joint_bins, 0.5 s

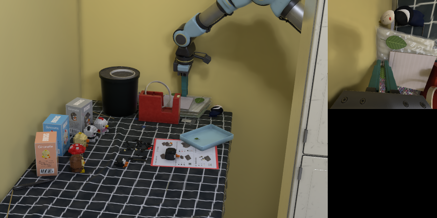R joints 22 50 -3 82 -11 45 -12, 727 -436 47, -1 -20 -98, 9 98 -20, 10. Torso joints 581. Camera 527 1479 801, 13 -91 -39, -99 -16 3

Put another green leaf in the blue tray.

128 128 128 128 128 128 128 26 128
